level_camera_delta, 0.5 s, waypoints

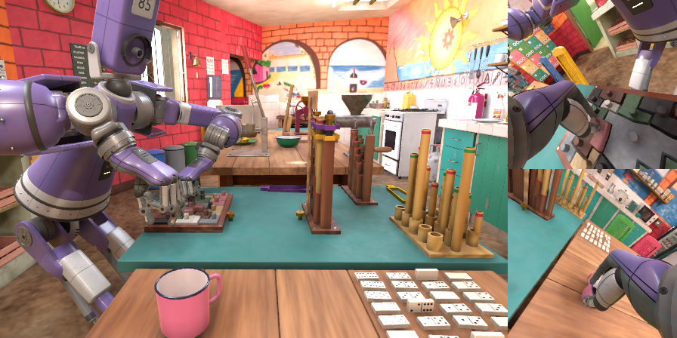R -176 216 540, 0 100 0, 99 0 -15, 14, tips 15 26 124, 15 67 126, 6 43 74, -10 40 66. L -201 309 908, -2 100 -6, 61 6 79, 2, tips 15 -34 124, 16 -58 125, 7 -45 63, -10 -43 55. Base. Camera 1128, 0 22 97, 100 1 0

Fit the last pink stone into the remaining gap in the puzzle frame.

R500500500500500500499t500500500i500500500m500500500r500501499 L500513500500500500498t501487496i502512496m500500500r500500500
